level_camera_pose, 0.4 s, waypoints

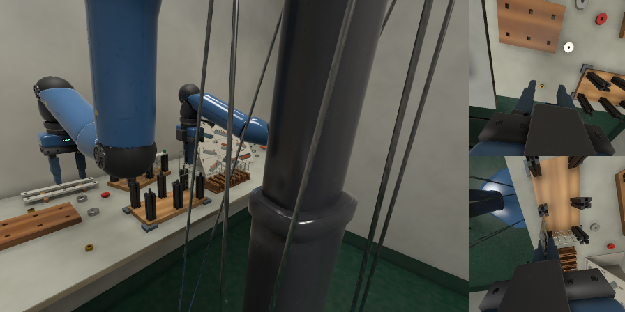R -143 250 722, 0 100 0, -76 0 65, 6. L -437 257 544, 0 100 -1, 65 0 76, 45. Base. Camera 439, 2 30 95, 100 -7 0
R464562430500600500424500565006 L391564386500600499565500576045 B500500500

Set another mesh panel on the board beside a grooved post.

R464580431499600500424499565000
